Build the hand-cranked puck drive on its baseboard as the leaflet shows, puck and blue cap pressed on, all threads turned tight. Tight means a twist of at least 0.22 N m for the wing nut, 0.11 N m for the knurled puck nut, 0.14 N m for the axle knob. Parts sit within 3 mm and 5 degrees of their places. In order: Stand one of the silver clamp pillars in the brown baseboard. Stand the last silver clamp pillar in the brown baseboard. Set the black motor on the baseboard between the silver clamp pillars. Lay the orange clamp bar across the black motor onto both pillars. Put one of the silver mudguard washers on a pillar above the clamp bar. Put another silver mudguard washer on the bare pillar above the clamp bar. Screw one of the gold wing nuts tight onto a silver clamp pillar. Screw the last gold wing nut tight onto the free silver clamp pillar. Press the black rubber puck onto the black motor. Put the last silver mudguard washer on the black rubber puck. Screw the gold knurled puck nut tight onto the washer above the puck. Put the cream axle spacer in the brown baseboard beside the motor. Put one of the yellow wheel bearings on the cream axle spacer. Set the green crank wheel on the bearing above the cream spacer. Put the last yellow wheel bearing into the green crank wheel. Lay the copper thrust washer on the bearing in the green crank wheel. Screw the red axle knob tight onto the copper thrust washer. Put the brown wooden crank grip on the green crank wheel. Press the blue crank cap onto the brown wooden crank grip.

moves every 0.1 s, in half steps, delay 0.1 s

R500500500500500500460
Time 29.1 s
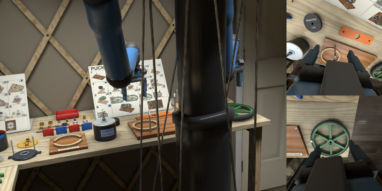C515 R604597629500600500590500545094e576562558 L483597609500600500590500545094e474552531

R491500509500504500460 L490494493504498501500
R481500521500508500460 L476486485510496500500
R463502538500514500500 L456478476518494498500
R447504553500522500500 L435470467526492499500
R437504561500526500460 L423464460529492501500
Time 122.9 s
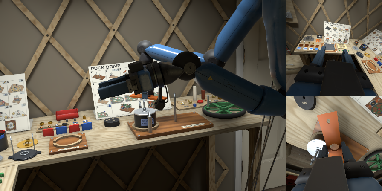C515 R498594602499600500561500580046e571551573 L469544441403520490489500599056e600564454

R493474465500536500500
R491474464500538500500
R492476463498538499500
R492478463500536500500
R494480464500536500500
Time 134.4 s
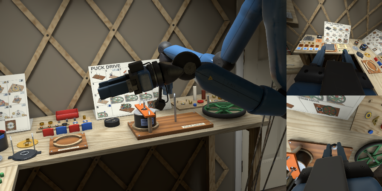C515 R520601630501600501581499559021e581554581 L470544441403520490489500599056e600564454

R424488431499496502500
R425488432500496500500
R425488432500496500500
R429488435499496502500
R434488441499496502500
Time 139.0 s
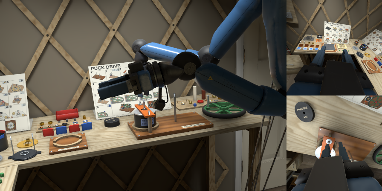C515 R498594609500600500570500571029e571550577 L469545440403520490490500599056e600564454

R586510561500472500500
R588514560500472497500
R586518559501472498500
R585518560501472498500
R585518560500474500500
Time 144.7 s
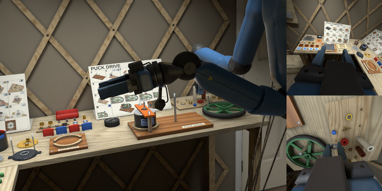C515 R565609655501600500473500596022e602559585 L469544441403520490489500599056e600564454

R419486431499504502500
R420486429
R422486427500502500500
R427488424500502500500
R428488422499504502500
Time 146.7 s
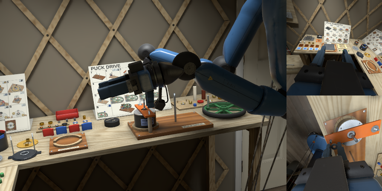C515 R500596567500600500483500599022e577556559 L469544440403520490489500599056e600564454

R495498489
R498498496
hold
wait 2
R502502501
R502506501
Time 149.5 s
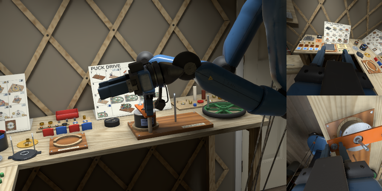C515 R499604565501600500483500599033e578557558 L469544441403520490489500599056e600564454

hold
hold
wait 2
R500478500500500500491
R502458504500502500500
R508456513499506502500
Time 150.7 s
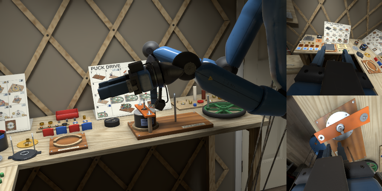C515 R508595581500600500504500600023e583559563 L469544440403520490490500599056e600564454

R551518590501534498500
R550520589501534498500
R550522589500534500500
R550524589502534501500
R550526589503532500500
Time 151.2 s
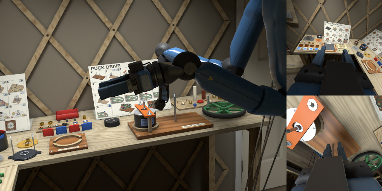C515 R522601606500600499536501593023e591561569 L469544440403520490490500599056e600564454

R550524589501532498500
R548522588500534500500
R548524588500534500500
R549526586501532498500
R551524587503532500500
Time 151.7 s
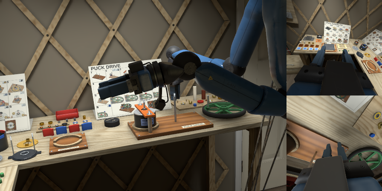C515 R536608631500600499563501577023e594560577 L470544441403520490490500599056e600564454

R550524589503534500500
R550524589500534500500
R548524588500532500500
R549524586501532498500
R547522582503532500500
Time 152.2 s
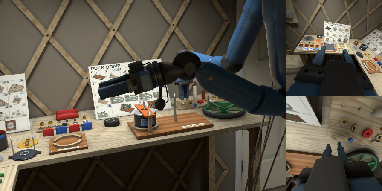C515 R550615655500600499585500553023e594556589 L470544441403520490490500599056e600564454

R542520576502530501500
R531516556500520500500
R518510533501512498500
R510506517
R504504508502504501500
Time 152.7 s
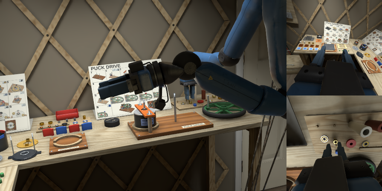C515 R557620669500600500592500538023e594551599 L470544441403520490490500599056e600564454

R500500503
R500498500500500500500
hold
R500500500
hold
R500504500
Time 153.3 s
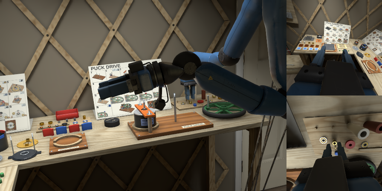C515 R557620669500600500593500537023e594551599 L470544441403520490489500599056e600564454

R502506501
R502508501
R502508501
R500508500
R500508500
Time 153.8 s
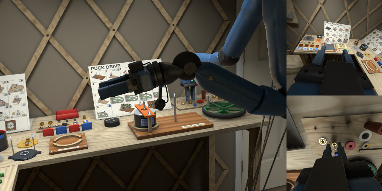C515 R558622669500600500593500537023e594550599 L470544441403520490489500599056e600564454

R500510500
R500510500
R500508500
R501508498
R501510498
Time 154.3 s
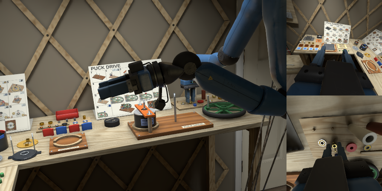C515 R558625669500600500593500537023e594550600 L470544441403520490489500599056e600564454

R501510498
R500508500
R500508500
hold
hold
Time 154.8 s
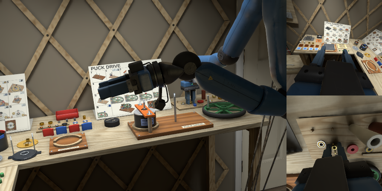C515 R558627669500600500593500537023e594550600 L470544441403520490489500599056e600564454

hold
R500500500500500500477
hold
hold
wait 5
R500478500
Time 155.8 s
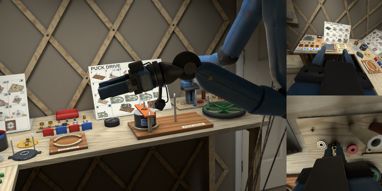C515 R558627669500600500593500537016e594550600 L470544441403520490489500599056e600564454

R498456499
R489436487
R476424475500498500500
R458428458500494500500
R443440445498492499500
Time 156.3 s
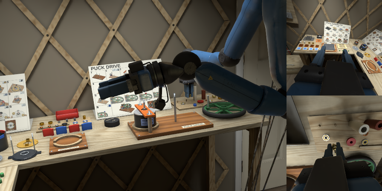C515 R554612666500600501592500538016e593553595 L470544441403520490489500599056e600564454

R435456437498492499500
R430468433500492500500
R429474430500490500500
R428478429499490502500
R428486429497490500500
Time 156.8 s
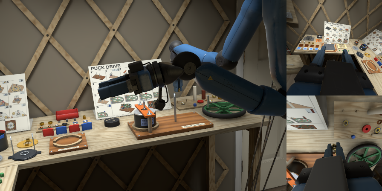C515 R535602648500600501589499546016e587554587 L469544441403520490489500599056e600564454

R426488428498490499500
R426490428500490500500
R425490430499490502500
R425492430499492502500
R428492429500492500500
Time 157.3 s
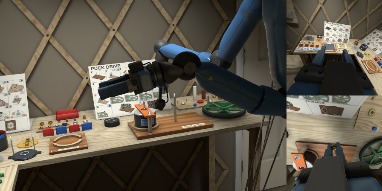C515 R517599630500600500584500554016e580553583 L469544441403520490489500599056e600564454

R428490429500490500500
R428490429499490502500
R429492430499490502500
R436492438500492500500
R452494456500494500500
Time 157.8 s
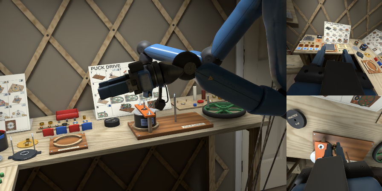C515 R495597609500600500579500562016e566547576 L470544440403520490489500599056e600564454

R472496473
R486498485499498502500
R493498493
R497498498
hold
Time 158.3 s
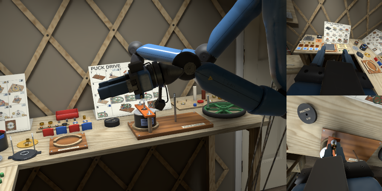C515 R489596603500600500577500563016e563545575 L469544441403520490489500599056e600564454

hold
hold
R500502500
R501504498
R503506500
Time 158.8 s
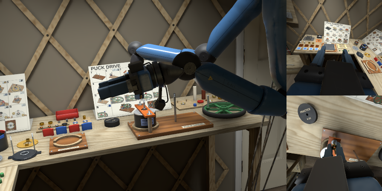C515 R488596603500600500577500563016e563545575 L469544441403520490489500599056e600564454

R503508500
R500510500
R500510500
R500508500
R500510500
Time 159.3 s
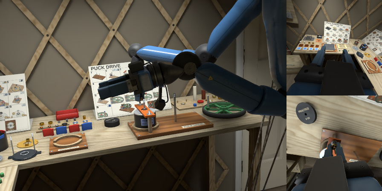C515 R489599603500600500577500563016e563545575 L469544441403520490489500599056e600564454

R500510500
R500508500
R500508500
R500510500
R500508500
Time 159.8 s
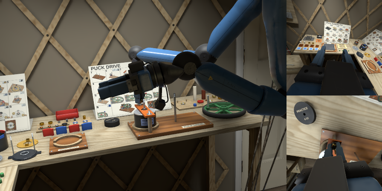C515 R489602603500600500577500563016e563545575 L470544441403520490489500599056e600564454

hold
hold
hold
R500504500500542500500
R502504501500586500500
R502504501500602500500
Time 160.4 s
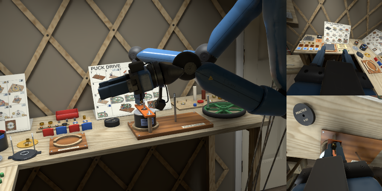C515 R489602603500600500589500545016e563545575 L470544440403520490489500599056e600564454

R500504500500606500500
R500504500500606500500
R500504500500604500500
R500504500500604500500
R500504500500598500500
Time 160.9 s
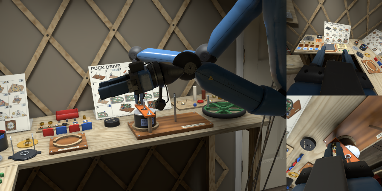C515 R489602603500600500587500451016e563545575 L470544440403520490489500599056e600564454

R500504500500560500500
R500504500500522500500
hold
hold
R500500500
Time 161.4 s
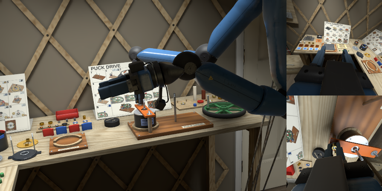C515 R489602603500600500564500423016e564545575 L470544440403520490489500599056e600564454

hold
hold
hold
R500500500500500500514
hold
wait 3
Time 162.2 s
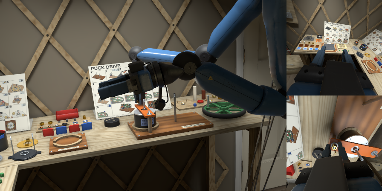C515 R489602603500600500564500423030e564545575 L469544441403520490489500599056e600564454

R500494500
R500488500
R502488497
R507490493
R522494503500490500500
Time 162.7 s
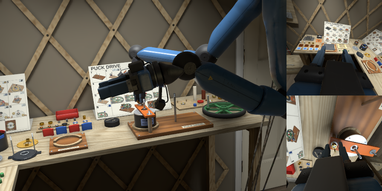C515 R489600602500600500564500423030e564546574 L469544441403520490489500599056e600564454

R536498518500478500500
R541502515500470500500
R537500499500470500500
R519500479501470498500
R503500461501470498500
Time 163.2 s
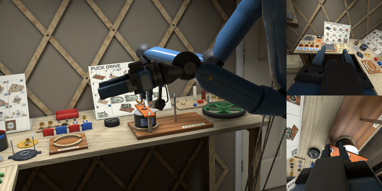C515 R498600603499600500581501441030e571551573 L469544441403520490489500599056e600564454

R486500454498470499500
R474500454498470499500
R465498470500468500500
R466500493500470500500
R473498520500470500500
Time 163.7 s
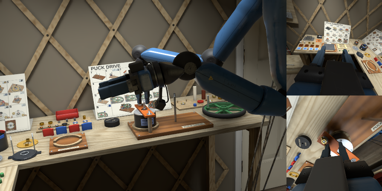C515 R491600595500600500594500467029e567549571 L470544440403520490489500599056e600564454

R482498543500470500500
R496498558499470502500
R509498563500470503500
R523500553502470501500
R530500534500470500500
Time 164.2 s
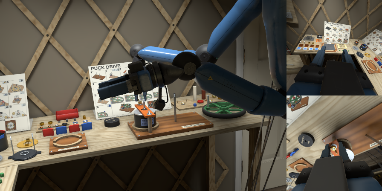C515 R490600607500600500600500493030e564546576 L469544440403520490489500599056e600564454

R533500506501472498500
R532500483501472498500
R525500461500470500500
R516500450500470500500
R500500451500470500500
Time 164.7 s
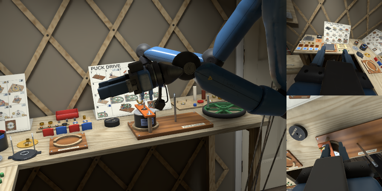C515 R498600603500600500597500524030e572551573 L469544441403520490490500599056e600564454

R485498462500470500500
R472498485498470499500
R461500509498470499500
R458500532500470500500
R461500548500470500500
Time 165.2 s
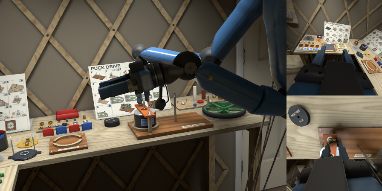C515 R491600601501600500586500551030e565547574 L470544440403520490489500599056e600564454

R473498555502470501500
R490498552500470503500
R512500535499470502500
R527498517500470500500
R541498497501472498500
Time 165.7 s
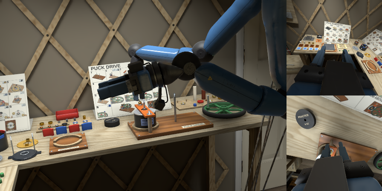C515 R489600612500600500568500573030e563543579 L469545440403520490489500599056e600564454

R548500478500472500500
R539500466500470500500
R525500461500470500500
R499498467500470500500
R476500475500470500500
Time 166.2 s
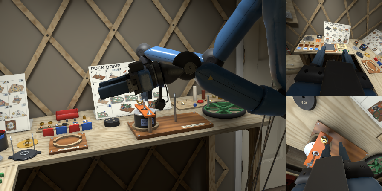C515 R497600604500600500545500589029e570550574 L470544441403520490490500599056e600564454

R455500488500470500500
R442500503500470500500
R440498516500470500500
R449498527500470500500
R472500532500470500500
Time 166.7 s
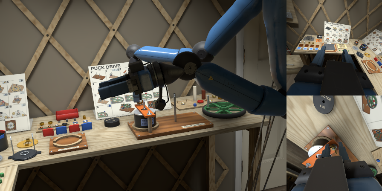C515 R484600606501600500517500598030e558540577 L469544440403520490489500599056e600564454

R497498532499470502500
R522498528500470503500
R544498521502472501500
R553500508500472500500
R553500498501470498500
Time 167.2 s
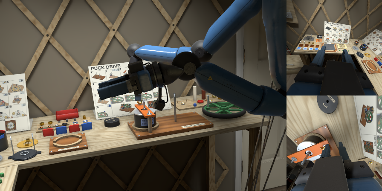C515 R489600612500600500489500599030e563543579 L469545440403520490489500599056e600564454

R533500482501470498500
R511500471500470500500
R487500464500470500500
R463500462500470497500
R448500470498480499500
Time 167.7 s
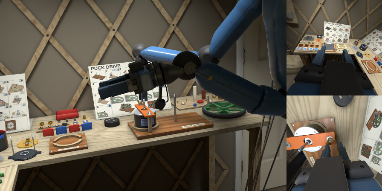C515 R490600605500600500461500592030e564546576 L470544441403520490490500599056e600564454

R444498482
R480498493
R526500501500500500500
R538504502
R519504501
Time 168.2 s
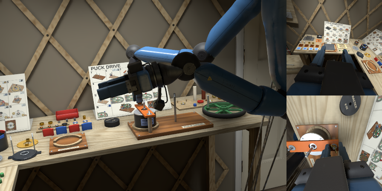C515 R488600603500600500458500591030e563545575 L469545440403520490489500599056e600564454

R504510501
R498516499
R498514499
hold
hold
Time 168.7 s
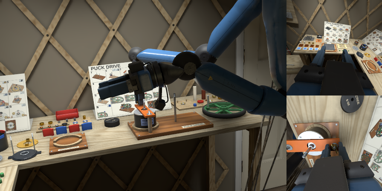C515 R489603603500600500458501591030e563545575 L469545440403520490489500599056e600564454

hold
hold
hold
R498500499500500500470
hold
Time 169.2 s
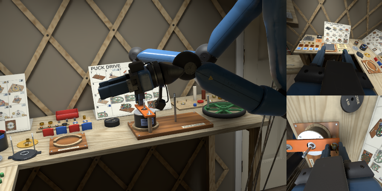C515 R489603603500600500458500591030e563545575 L470544441403520490489500599056e600564454

hold
hold
hold
hold
R502498501500514500500
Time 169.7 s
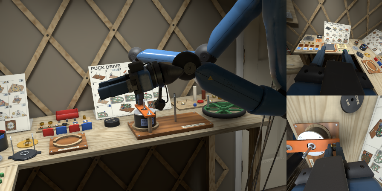C515 R489603603500600500458500591015e563545575 L469544441403520490489500599056e600564454

R502498501500546500500
R502498501500572500500
R500498500500582500500
R500498500500584500500
R500498500500584500500
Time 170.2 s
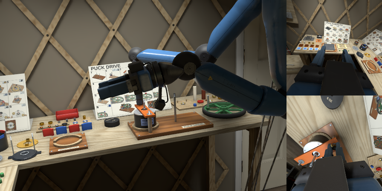C515 R489603603500600500520500598015e563545575 L469544441403520490489500599056e600564454

R500498500500578500500
R500498500500562500500
R500498500500548500500
R500498500500542500500
R500498500500542500500
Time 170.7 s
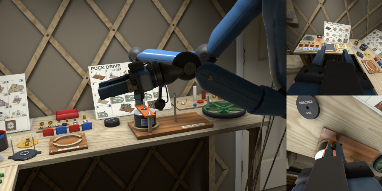C515 R489603603500600500570500572015e564545575 L469544441403520490489500599056e600564454

R500498500500542500500
R500498500500542500500
R500498500500542500500
R500498500500542500500
R500498500500544500500
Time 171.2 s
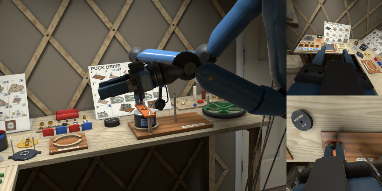C515 R489603603500600500592500539015e563545575 L470544441403520490489500599056e600564454

R500498500500540500500
R500498500500528500500
R500498500500520500500
R500498500500516500500
R500498500500516500500
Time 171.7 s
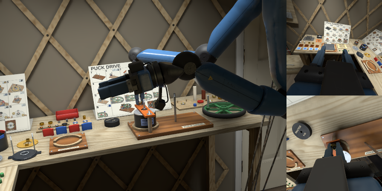C515 R489603603500600500599500516015e563545575 L470544441403520490489500599056e600564454

R500498500500518500500
R500498500500518500500
R500498500500518500500
R500500500500496500500
hold
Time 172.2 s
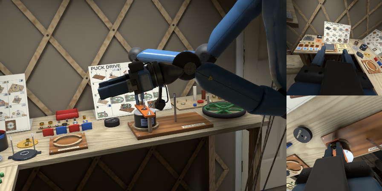C515 R489603603500600500600500508015e563545575 L470544441403520490489500599056e600564454

hold
hold
hold
R500500500500498500515
hold
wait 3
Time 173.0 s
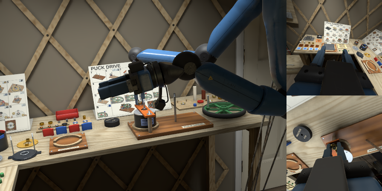C515 R489603603500600500600500510030e563545575 L470544441403520490489500599056e600564454

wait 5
R503500500
hold
hold
hold
R500478500500500500497
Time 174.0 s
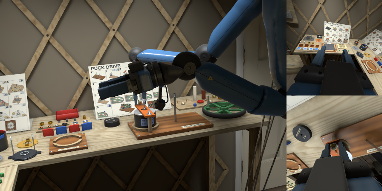C515 R489603603500600500600500510030e564545575 L470544441403520490489500599056e600564454

R502456501
R511450508500502500500
R525456520500506500500
R547470538500514500500
R568484556500520500500
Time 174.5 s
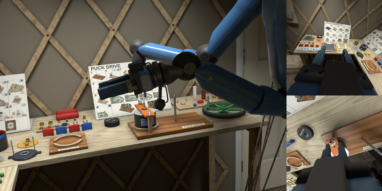C515 R491593605500600500600500508027e565546576 L469544440403520490489500599056e600564454

R579496566498522499500
R582502568498522499500
R583506569501522498500
R582506568501522498500
R580508567500522500500
